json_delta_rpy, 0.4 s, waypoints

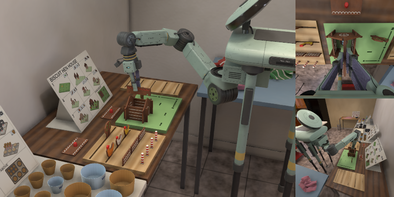R 637 99 176, -17 -2 -98, 2 -100 2, 6. Base. Camera 57 1610 926, 29 -85 -45, -95 -33 1

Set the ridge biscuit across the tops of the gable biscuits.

{"arm": {"position": {"x": 0.7, "y": 2.4, "z": -38.2}, "rotation": {"roll": 0.2, "pitch": -0.2, "yaw": 0.1}, "grip": 0.06}, "base": {"forward": -0.1, "left": -0.1, "turn_left": 0.0}}
